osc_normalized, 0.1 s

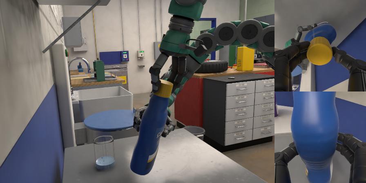R 705 -81 164, 27 94 -19, 93 -20 30, 56, tips 0 -40 145, 12 35 146, -12 32 145. L 668 -58 290, 28 -12 -95, 70 71 12, 39, tips 0 29 145, 12 -28 146, -12 -28 145. Camera 737 493 384, 0 -98 -18, -100 0 -5

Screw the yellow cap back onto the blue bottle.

[0.000, 0.000, 0.000, 0.000, 0.000, 0.000, 0.35, 0.000, 0.000, 0.000, 0.000, 0.000, 0.000, 0.000, 0.000, 0.000, 0.000, 0.000, 0.000, 0.000, 0.000, 0.000, 0.61, 0.000, 0.000, 0.000, 0.000, 0.000, 0.000, 0.000, 0.000, 0.000]
